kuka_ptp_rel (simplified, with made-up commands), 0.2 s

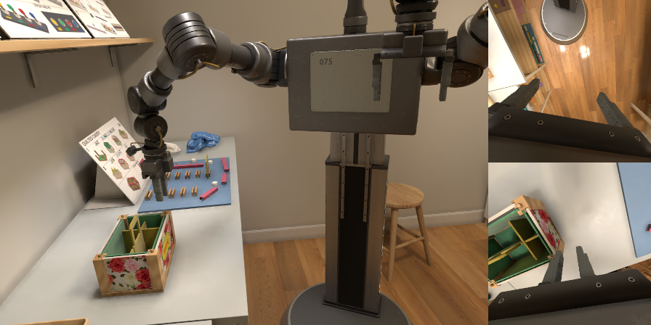R joints 108 3 121 117 54 2 50, 392 -493 150, 1 0 -100, -97 -25 0, 26. L joints 141 26 -99 129 -69 44 -162, 356 150 439, 0 0 -100, 0 100 0, 110. Torso joints 766. Base. Camera 1133 149 576, -84 -41 -34, -41 91 -8

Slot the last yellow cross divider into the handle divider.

R: PTP_REL {A1 0.20, A2 4.12, A3 -1.58, A4 5.52, A5 -0.22, A6 -2.94, A7 -0.84}
L: PTP_REL {A1 0.03, A2 -0.09, A3 0.03, A4 -0.06, A5 0.00, A6 0.04, A7 0.04}
